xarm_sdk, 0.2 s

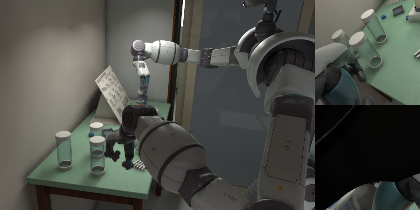R 635 -429 204, 1 -1 -100, -41 91 -1, 39, tips 21 17 153, 21 98 155, 9 55 93. L 562 250 134, 0 0 -100, -85 53 0, 18, tips 24 -31 133, 25 -86 136, 9 -54 93. Base. Camera 315 1028 663, 15 -93 -34, -98 -18 6
right.set_servo_cartesian([634.6, -429.0, 204.2, -179.5, 0.3, -156.1])
right.set_gripper_position(276)
right.move_thumb(21.2, 17.3, 153.4)
right.move_index(21.2, 98.1, 154.8)
right.move_middle(8.9, 54.5, 92.8)
left.set_servo_cartesian([562.0, 250.3, 133.9, 179.9, 0.1, -122.1])
left.set_gripper_position(129)
left.move_thumb(23.9, -31.3, 133.3)
left.move_index(25.5, -85.6, 135.5)
left.move_middle(8.9, -54.0, 92.9)
base.move(0.0, 0.0, 0.0)

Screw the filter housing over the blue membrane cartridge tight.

right.set_servo_cartesian([633.5, -428.5, 205.2, -179.6, -0.8, -138.6])
right.move_thumb(20.4, 17.0, 153.4)
right.move_index(21.2, 97.9, 154.8)
right.move_middle(8.9, 54.5, 92.9)
left.set_servo_cartesian([561.6, 250.5, 134.0, 180.0, 0.0, -122.1])
left.set_gripper_position(131)
left.move_thumb(24.4, -31.2, 133.3)
left.move_index(25.2, -85.1, 134.8)
left.move_middle(8.9, -54.0, 93.0)
base.move(-0.1, 0.0, 0.0)
